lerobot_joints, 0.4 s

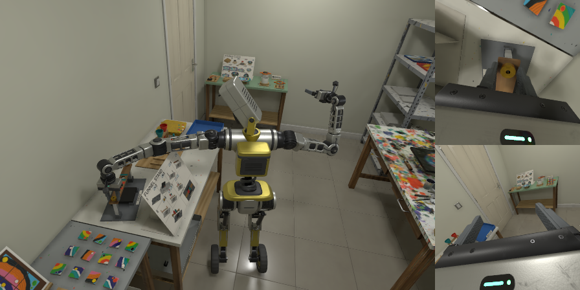R joints 20 69 53 110 -83 82 6, 361 -441 1326, 94 33 -9, 31 -94 -14, 110. L joints 100 100 75 34 95 91 43, -201 736 936, 0 0 -100, 7 100 0, 40. Torso joints 394. Base. Camera -1187 247 1929, 83 -4 -55, -3 -100 3
{"right_j1.pos": 20.5, "right_j2.pos": 69.1, "right_j3.pos": 53.4, "right_j4.pos": 110.3, "right_j5.pos": -83.5, "right_j6.pos": 81.5, "right_j7.pos": 6.4, "right_grip.pos": 100, "left_j1.pos": 100.4, "left_j2.pos": 99.7, "left_j3.pos": 74.9, "left_j4.pos": 33.7, "left_j5.pos": 95.1, "left_j6.pos": 91.3, "left_j7.pos": 42.9, "left_grip.pos": 37, "t1.pos": 394.3, "forward.pos": 0.0, "left.pos": 0.0, "turn_left.pos": 0.0}

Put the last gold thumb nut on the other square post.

{"right_j1.pos": 20.4, "right_j2.pos": 69.1, "right_j3.pos": 53.4, "right_j4.pos": 110.3, "right_j5.pos": -83.5, "right_j6.pos": 81.5, "right_j7.pos": 6.4, "right_grip.pos": 100, "left_j1.pos": 99.8, "left_j2.pos": 100.1, "left_j3.pos": 75.4, "left_j4.pos": 32.7, "left_j5.pos": 94.9, "left_j6.pos": 91.5, "left_j7.pos": 95.9, "left_grip.pos": 37, "t1.pos": 394.3, "forward.pos": 0.0, "left.pos": 0.0, "turn_left.pos": 0.0}
